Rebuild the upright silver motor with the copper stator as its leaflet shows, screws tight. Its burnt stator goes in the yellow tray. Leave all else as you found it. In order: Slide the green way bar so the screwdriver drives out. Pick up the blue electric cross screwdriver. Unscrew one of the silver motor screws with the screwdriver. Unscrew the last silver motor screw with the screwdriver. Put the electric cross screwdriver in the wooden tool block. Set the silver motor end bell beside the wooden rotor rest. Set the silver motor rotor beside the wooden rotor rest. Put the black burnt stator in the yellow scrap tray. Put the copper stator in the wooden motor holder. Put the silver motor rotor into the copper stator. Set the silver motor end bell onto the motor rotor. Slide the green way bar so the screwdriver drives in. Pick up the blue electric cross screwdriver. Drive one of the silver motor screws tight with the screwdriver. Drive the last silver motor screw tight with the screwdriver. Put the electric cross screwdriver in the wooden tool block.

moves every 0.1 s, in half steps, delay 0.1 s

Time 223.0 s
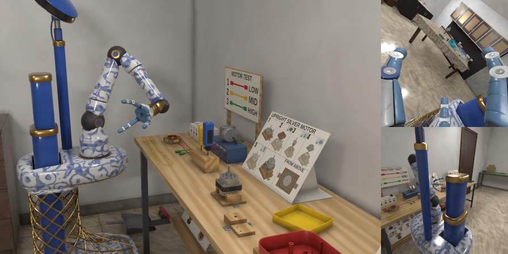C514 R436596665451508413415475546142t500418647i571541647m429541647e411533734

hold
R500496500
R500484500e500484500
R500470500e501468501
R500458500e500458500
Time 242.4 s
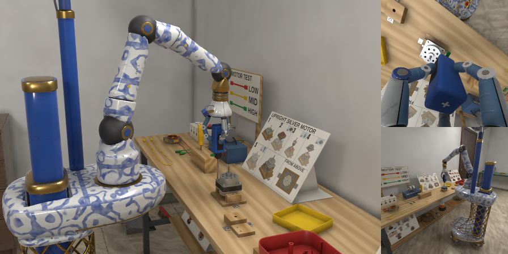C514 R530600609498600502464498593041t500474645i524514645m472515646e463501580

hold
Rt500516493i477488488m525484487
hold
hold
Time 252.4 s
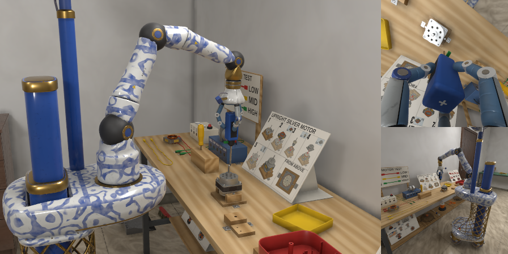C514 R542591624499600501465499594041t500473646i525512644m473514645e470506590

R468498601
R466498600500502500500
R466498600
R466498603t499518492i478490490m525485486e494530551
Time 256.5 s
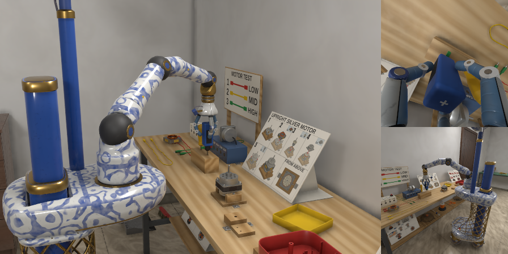C514 R522618687499600499467501594057t500464646i531516645m467518646e471537626

R500498500m494504500
R500488500m499501501
R500472500
R501452499i501501501m501500501
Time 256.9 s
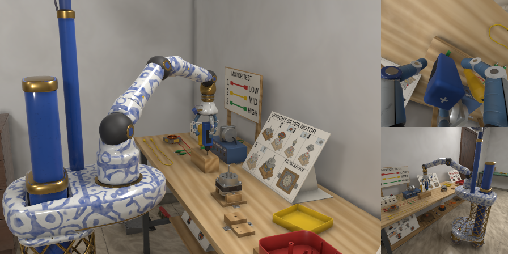C514 R522615687500600499467500594072t500456646i538521646m461522647e471536625

R500436497
R499424499
R502426487503498497500t500496501i503502500m497502500
R511452451510496487500t500493501i505503500m494504500
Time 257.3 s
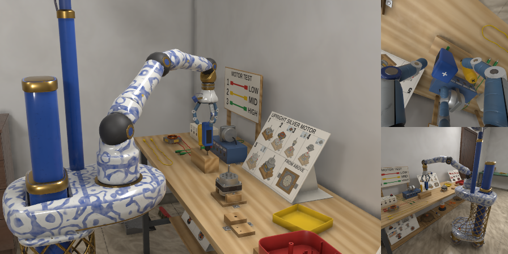C514 R522600686501600500466500594074t500455646i539522647m461522647e470530622

R517474417517494480500i505503500
R517484400520494478500e445400409
R518488398522492476500
R517490400520492478500
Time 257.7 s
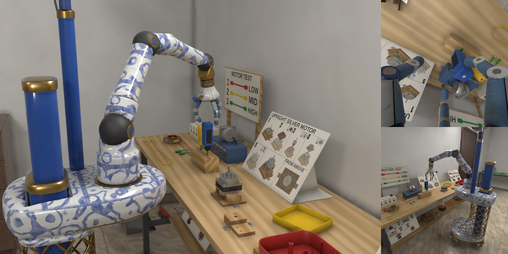C514 R526595669515598514462493592085t500449647i543525647m456525647e462513608

R517490397516494482500
R520494400510494487500
R520498403504494493500
R521502404496494501500
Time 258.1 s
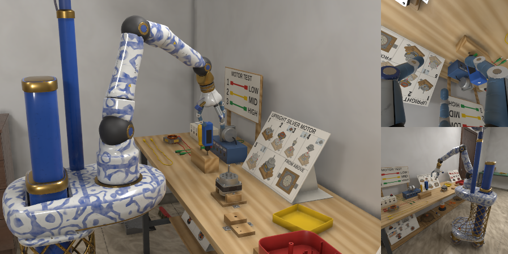C514 R531593648526593526456487589086t500449647i544525647m456526647e456501586

R522504403489494508500
R524508404483494514500
R525512406477494520500
R525514408474494522500
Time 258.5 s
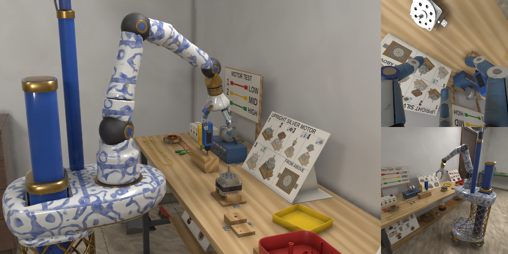C514 R535595625519596519452492587086t500449647i544525647m456526647e458499578

R525520411476494524500e538518530
R521540421479494521500
R516562439481494515500
R510582465489498508500
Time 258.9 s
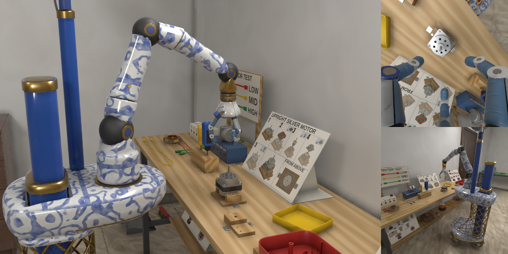C514 R540602607503600504448498586086t500449647i544525647m456526647e466502583

R503592486
R499584499
R499568501
R500546500
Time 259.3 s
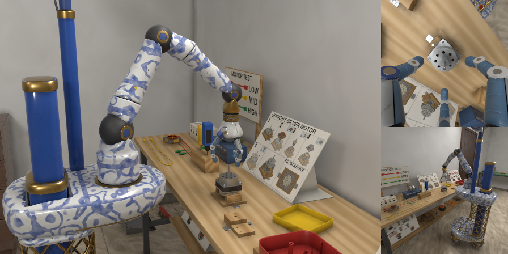C514 R540621603500600500448500585086t500449647i544525647m456526647e475508590

R500526500
R500512500
hold
hold
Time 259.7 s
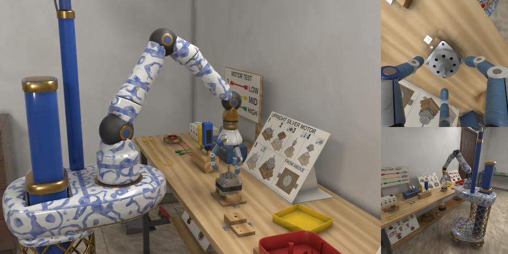C514 R540627603500600500448500586086t500449647i544525647m456526647e479511592

R499500499
R500508500t500501500m501500500
R501518499t500502500i498499500m502499500
R501532499t500503500i496498500m504498500
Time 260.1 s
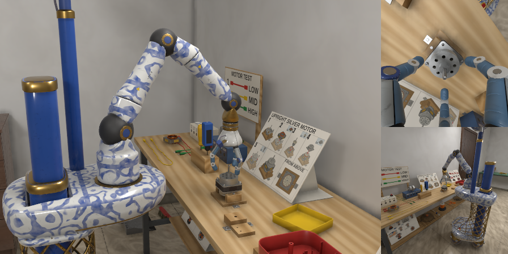C514 R540628603500600500448500586086t500449647i544525647m456526647e479511592

R501542499t500508499i490494499m510494499
R500538500t500502500i497498500m502498500e517518517
R500524500t500499500i502501500m499500500
R499510499m496502500
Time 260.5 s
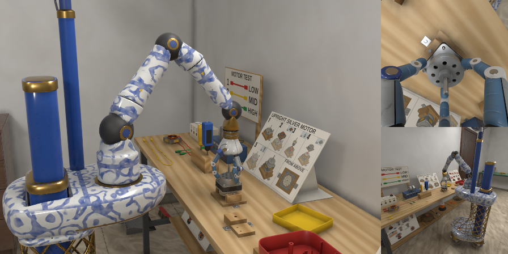C514 R541636603500600500448500586073t500454647i538522647m461522647e483515594

Rm497502500
hold
Rt500503500i497499500m503499500
Rt500505500i496498500m504498500
Rt500505500
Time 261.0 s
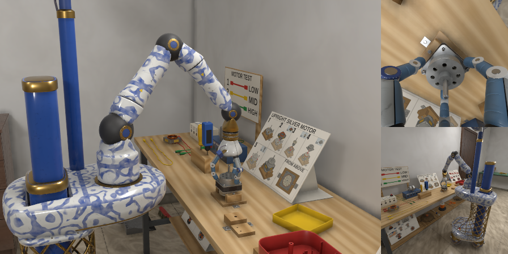C514 R541637603500600500448500586076t500454647i540523647m460523647e483515595

Rt500505500i496497500m504497500
Rt500505500i496497500m504497500
R500500500t500505500i496497500m501500500
Rt500506500i499500500
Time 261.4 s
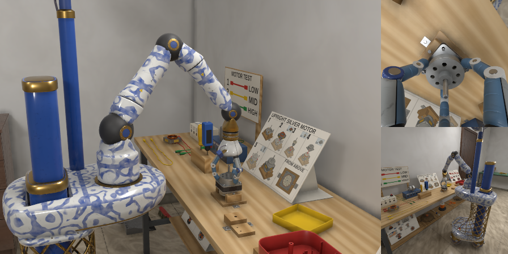C514 R541637603500600500448500586069t500459647i537521647m462522647e483515595

Rt500504499i494497499m506497499
Rt500513496i482490495m519489495
Rt500521493i471483489m530482489
Rt500525491i468481486m532481487
hold
Rt500524492i469483487
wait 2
R500496500
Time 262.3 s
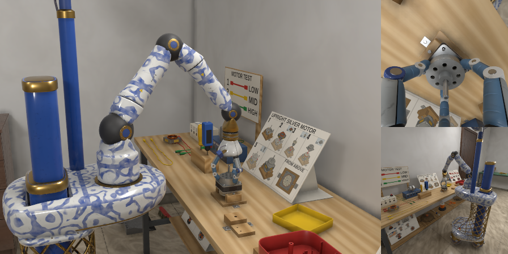C514 R541637603500600500448500586064t500462646i535520646m463521646e484515595

R500492500
hold
R500496500
R500496500
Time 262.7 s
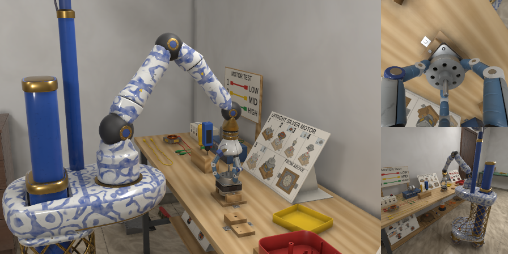C514 R541636603500600500448500586064t500462646i535520646m463521646e483515595

R500494500
Rm532483487
R500496500
R500496500
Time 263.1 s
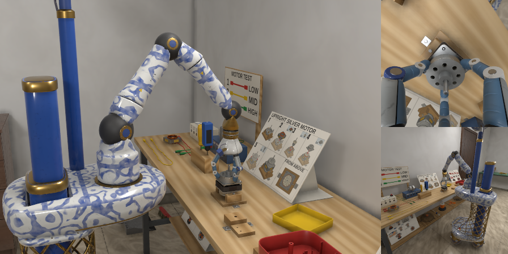C514 R541635603500600500448500586064t500462646i535520646m464521646e483514594

R500496500
R500494500
R500492500
R499486499
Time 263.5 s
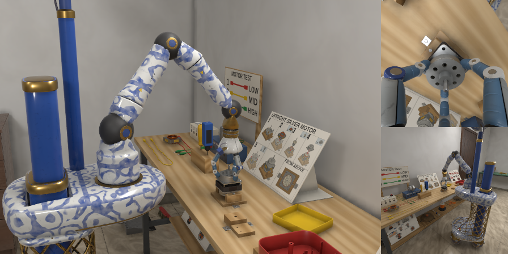C514 R541634603500600500448500586064t500462646i535520646m464521646e482514594

R499476499
R500458500
R500440500
R500430500
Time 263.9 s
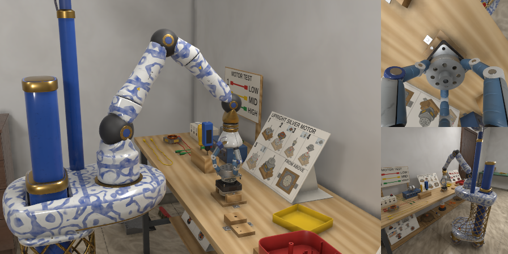C514 R541627603500600500448500586064t500462646i535520646m464521646e479511592

R500428494499502501500
R502450462499514501500
R502478425501526501500
R504494407501534501500e499492476
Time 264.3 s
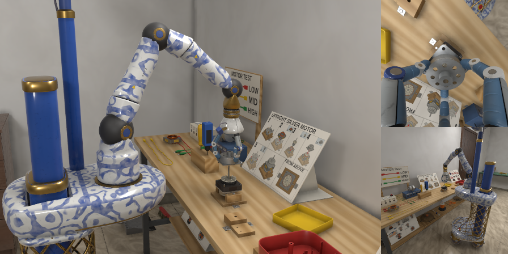C514 R541614597500600500455500589064t500462646i535520646m464521646e473506587

R504498404499536501500
R504500404499534501500
R504500401500536500500t500523492i468484487m532483487
R504500404500536500500
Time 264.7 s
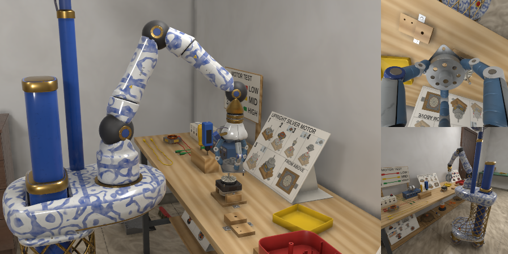C514 R542614575500600501480499598064t500462646i535520646m464521646e474504581

R503504408499534501500
R502520425499528501500
R503536446500520500500
R503534472499510499500
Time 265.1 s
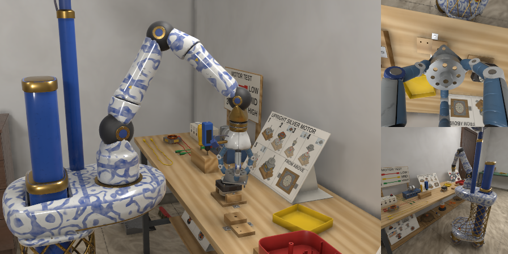C514 R542617557499600501504499600064t500463646i535521646m464521646e478505576

R500524492
R499512499
hold
R500500500
